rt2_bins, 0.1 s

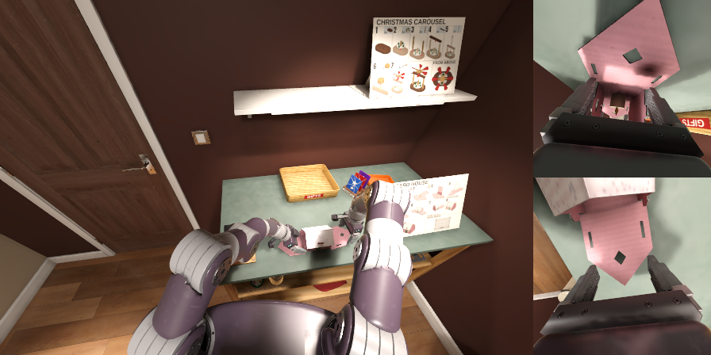R 495 -388 50, 1 -3 -100, 99 16 1, 85. L 458 -158 20, 10 -66 -75, 99 15 0, 87. Base. Camera 23 -1 860, 73 2 -68, 2 -100 0

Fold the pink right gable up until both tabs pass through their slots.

0 128 131 132 129 129 129 28 128 128 128 128 128 128 22 128 128 128
